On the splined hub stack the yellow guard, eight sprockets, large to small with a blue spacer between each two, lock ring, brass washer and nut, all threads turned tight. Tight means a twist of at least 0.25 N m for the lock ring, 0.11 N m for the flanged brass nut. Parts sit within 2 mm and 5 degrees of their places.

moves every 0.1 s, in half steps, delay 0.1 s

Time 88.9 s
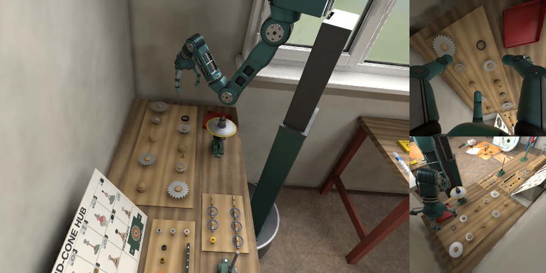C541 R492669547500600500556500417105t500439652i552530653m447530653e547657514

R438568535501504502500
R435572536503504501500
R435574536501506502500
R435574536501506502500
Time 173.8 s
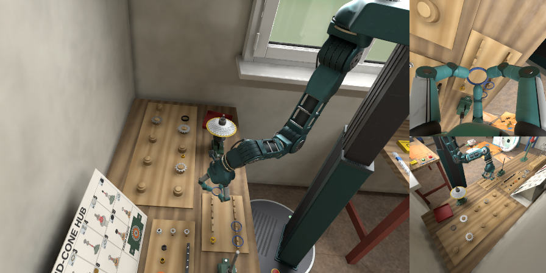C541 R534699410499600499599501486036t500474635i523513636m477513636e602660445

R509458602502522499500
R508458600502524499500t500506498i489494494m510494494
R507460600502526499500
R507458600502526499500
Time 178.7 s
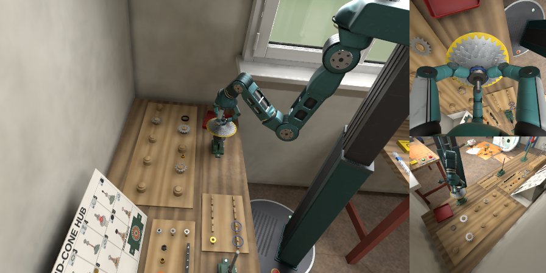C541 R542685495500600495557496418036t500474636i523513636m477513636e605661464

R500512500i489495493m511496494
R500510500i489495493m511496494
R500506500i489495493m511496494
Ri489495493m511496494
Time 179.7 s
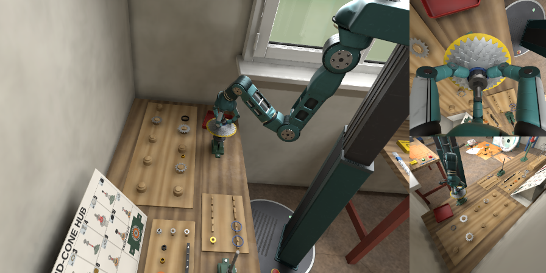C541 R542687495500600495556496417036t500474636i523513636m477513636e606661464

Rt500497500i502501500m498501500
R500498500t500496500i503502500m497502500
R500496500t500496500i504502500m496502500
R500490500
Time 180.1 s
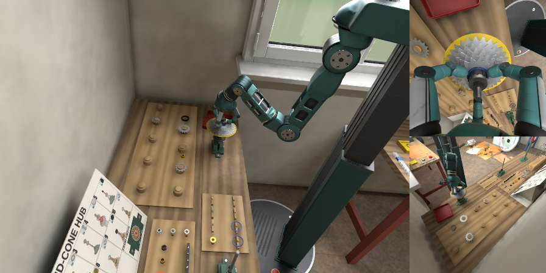C541 R542687495500600495557496418042t500470636i525514636m475514636e606661464

R500484500500498500500
R500476500
R500474500
R500484500
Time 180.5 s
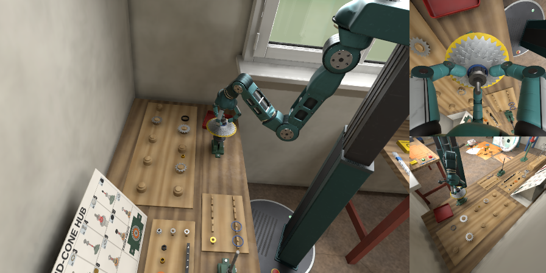C541 R542684495500600495557496418047t500468636i527516636m473516636e604661464

hold
hold
Rt500499501i501500501m499500501
Rt500492508i507504508m493504508
Rt500476516i523513516m477513516
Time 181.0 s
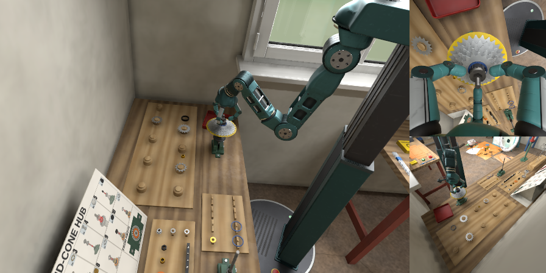C541 R542682495500600495557496418048t500468637i528516637m472516637e603661465

Rt500458515i536521515m464521515
Rt500459508i533519508m467519508
Rt500473501i523513501m477513501
Rt500487499i513507499m487507499
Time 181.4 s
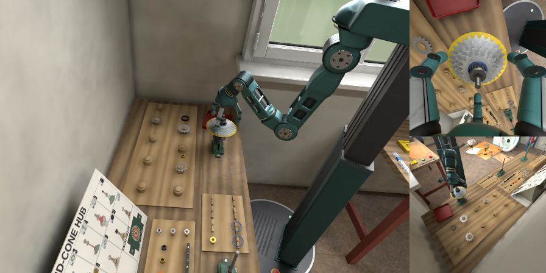C541 R542682495500600495557496418139t500421653i567539653m433538653e603661465

Rt500495499
hold
hold
R500484500504500500500t500508500i496498500m504498500
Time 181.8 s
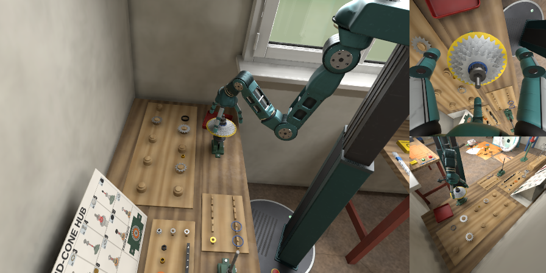C541 R542682495500600495557496418148t500416652i573542653m427542653e603661465

R500468500508500499500t500513500i491495500m509495500
R500446500508498499500t500512500i490494500m510494500
R494432502504496499500t500508499i491495499m509495499
R470436518500500500500t500505500i491495500m509495500
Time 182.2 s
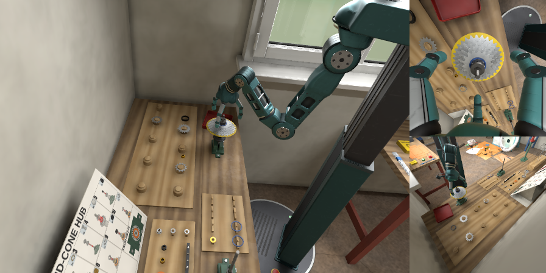C541 R542672495500600500558500419127t500429653i562536653m438536653e597659466

R441454536500506500500t500504500i491495500m509495500
R420482548499508498500t500505500i490494500m510494500
R409508552500508500500t500506500i490494500m510494500
R414538548500506500500t500507500i490494500m510494500
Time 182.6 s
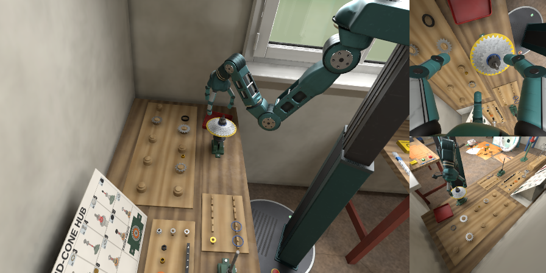C541 R527667504501600499555499416105t500436653i551530653m449530653e582653472

R422560543t500508500i490494500m510494500
R433576537501502502500t500508500i491495500m509495500
R438586535t500508500i496498500m504498500
R444592532t500508500i497498500m503498500
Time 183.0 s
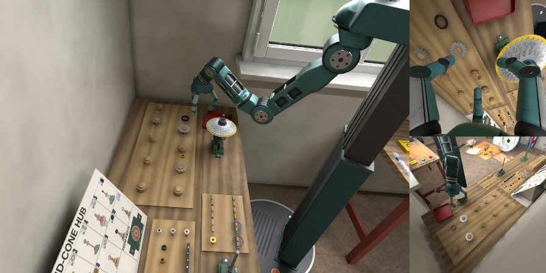C541 R512681512501600499553498415083t500445653i541524653m459524653e577649475

R447594529501502504500t500509500
R454588524t500501500i495497499m505497499
R461578521t500505499i489494498m511494498
R472560515t500501500i499500500m501500500
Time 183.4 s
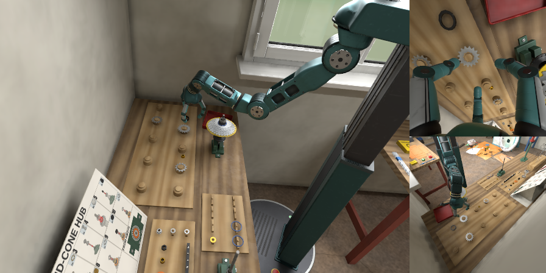C541 R503697517501600499552499415075t500451653i538522652m462522652e573647477

R481544512t500507499i496498499m504498499
R488526507t500501500i505503501m495503501
R493516505
hold
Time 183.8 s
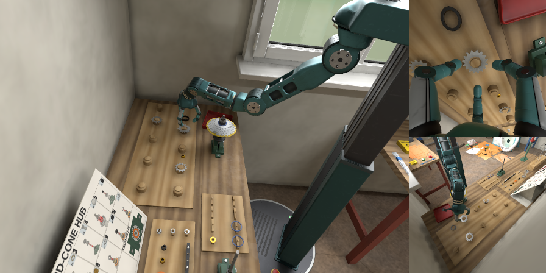C541 R499705519500600499552499415068t500456652i536521652m464521652e569643479

hold
hold
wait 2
R497510499500502500500
R496522500
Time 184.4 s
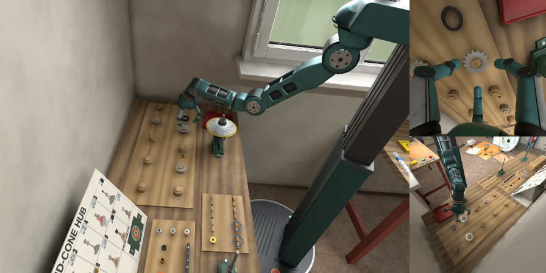C541 R499705519500600500552500415073t500455652i538522653m462522653e569643479

R494536502
R494544502502500499500
R498540501
R498530501
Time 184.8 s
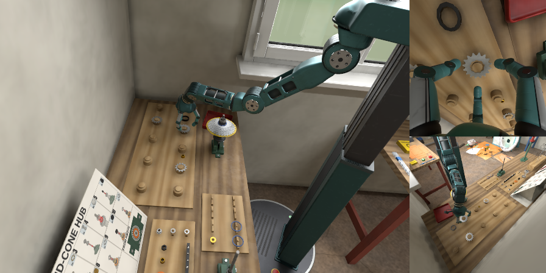C541 R498713520500600500552500414073t500455652i538522653m462522653e566641480

R500518500
R500508500
R500502500500500500500
hold
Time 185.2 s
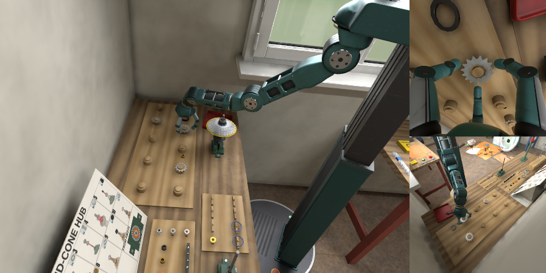C541 R498716520500600500552500414073t500455652i538522653m462522653e566640480

hold
Rt500502500i497499500m503499500
Rt500508500i493496500m507496500
Rt500512500i489494500m511494500
Rt500511500i489494500m511494500
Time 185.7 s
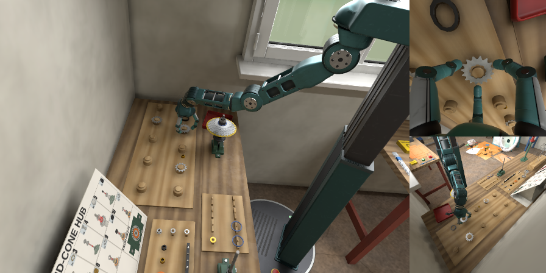C541 R498716520500600500552500414060t500462652i533519653m467519653e565640481

Rt500511500i496498500m504498500
Rt500511501i502501500m498501500
Rt500503498i492496497m507496497
Rt500508496i485491495m515491495
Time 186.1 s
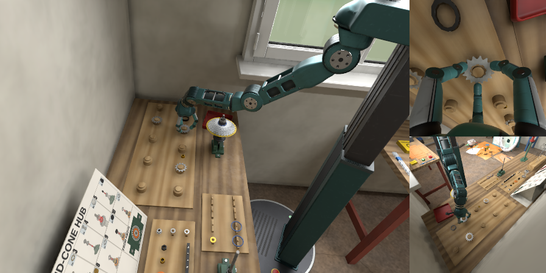C541 R498716520500600500552500414052t500470653i532518653m469518653e565640481

Rt500510494i478488492m521488492
hold
R502502499
hold
hold
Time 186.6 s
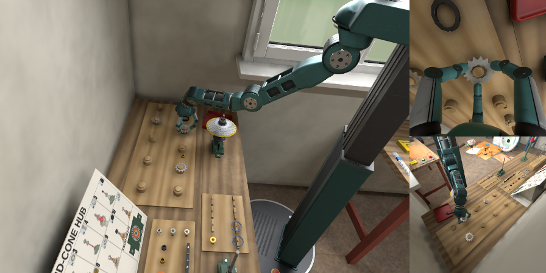C541 R498716520500600500552500414052t500470651i532518653m469518653e566640481

R502492499
R502480499
R503460497
R509444495
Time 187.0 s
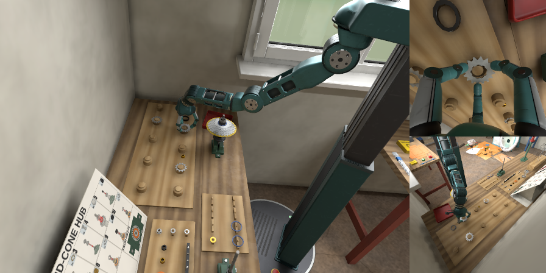C541 R498712519500600500551500414052t500470651i532518653m469518653e567642480

R520424486500498500500
R534414478500496500500
R545412472500494500500
R550414468
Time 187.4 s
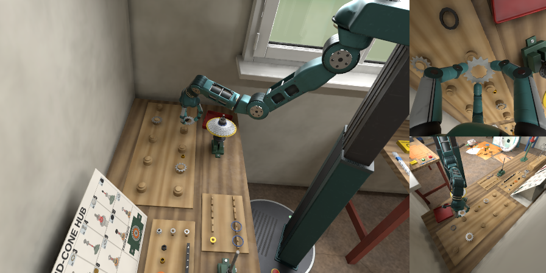C541 R503698516499600501553501415052t500470651i532518653m469518653e573646477

R554416466499496498500
R555418466499496496500
R560422466499496496500
R562424465
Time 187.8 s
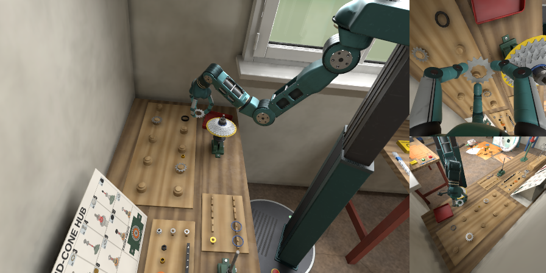C541 R516678509500600501556501417052t500470651i532518653m469518653e581652473

R567432463497496499500
R572440459
R582460456499492498500
R583480455499490498500
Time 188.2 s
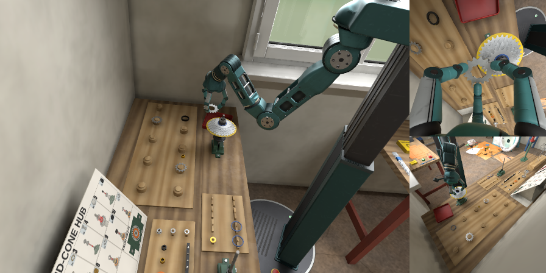C541 R531666500499600500558501419052t500470651i532518653m469518653e586655470

R567510463
R544532476499500496500
R521542488499504498500
R507540495499504498500
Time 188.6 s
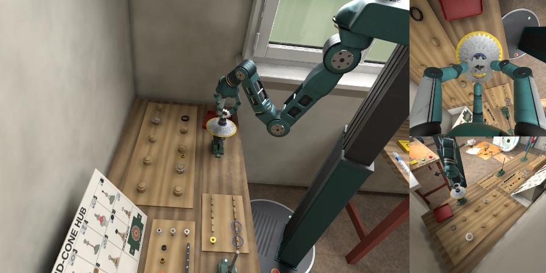C541 R541671495500600500560500420052t500470651i532518653m469518653e597659466

R500528500
R498514501
R500506500
hold
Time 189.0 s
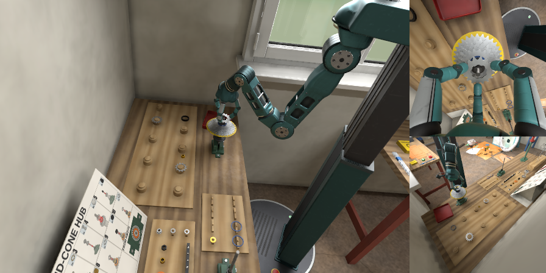C541 R541675495501600500559500419052t500470651i532518653m469518653e599660465

hold
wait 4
R501500504496502501500
R501504508491504504500
R500506511484506504500
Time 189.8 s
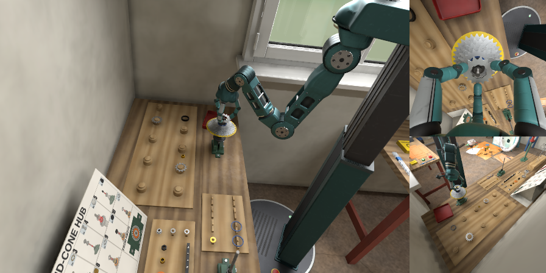C541 R542675495499600497558498419052t500470651i532518653m469518653e599660466

R500508511482506505500
R501508508484504504500
R501510504
R500506500
